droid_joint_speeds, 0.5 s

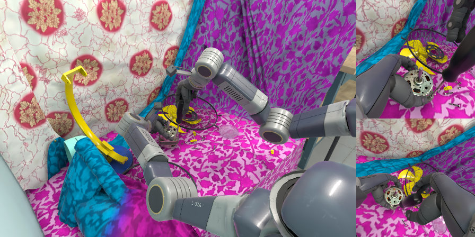R joints -6 60 -24 74 1 -102 55, 625 -50 186, 4 19 -98, 89 -45 -5, 47, tips 15 16 124, 23 78 126, 6 77 125, -10 40 66, -22 39 59. L joints 3 63 -33 28 77 -60 -14, 675 -16 61, -28 -59 -76, -90 43 0, 68, tips 15 -6 125, 24 -88 126, 6 -89 126, -11 -43 56, -22 -42 51. Torso joints 479. Camera 73 441 675, 61 -52 -59, -66 -75 -2

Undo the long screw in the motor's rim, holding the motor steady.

[-0.01, 0.02, 0.00, -0.03, 0.00, -0.01, -0.01, 0.56, 0.000, 0.008, 0.000, 0.002, -0.010, -0.002, 0.000, -0.008, 0.000, 0.000, 0.000, 0.000, 0.000, 0.000, 0.000, 0.00, 0.00, 0.00, 0.00, 0.00, 0.00, 0.00, 0.44, 0.000, 0.000, 0.000, 0.000, 0.000, 0.000, 0.000, 0.000, 0.000, 0.000, 0.000, 0.000, 0.000, 0.000, 0.000, 0.000]
